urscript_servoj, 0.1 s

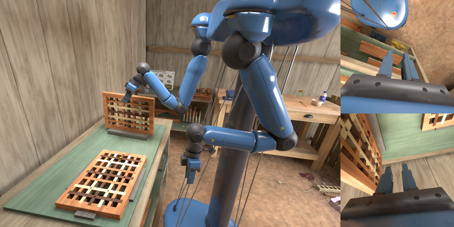R joints 4 7 133 -3 -111 8, 501 -257 1136, 48 -9 -87, 24 97 3, 25. L joints -9 -42 138 0 -95 9, 183 198 942, 0 0 -100, 0 100 0, 24. Torso joints 801. Base. Camera 361 742 1472, -13 -91 -38, -99 11 6
servoj([0.0703, 0.1273, 2.3233, -0.0585, -1.9383, 0.1462]) # right
rq_move(188) # right
servoj([-0.1641, -0.7362, 2.4055, 0.0030, -1.6665, 0.1636]) # left
rq_move(190) # left
set_torso([0.801])
set_base([0.000, 0.000, 0.0000])

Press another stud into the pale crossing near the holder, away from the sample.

servoj([0.2273, 0.1544, 2.3690, 0.0235, -1.9657, 0.0389]) # right
servoj([-0.1667, -0.7363, 2.4054, 0.0024, -1.6663, 0.1661]) # left
